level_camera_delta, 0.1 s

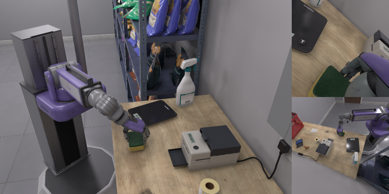R -44 733 819, 0 100 0, 98 0 20, 50, tips 16 14 122, 21 80 123, 4 78 123, -13 75 120, -28 75 107. Camera 1632, 0 54 84, 100 1 0

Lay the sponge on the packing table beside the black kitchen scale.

R500509500500500500485t500504500i500498500m500499500r500499500l500500500
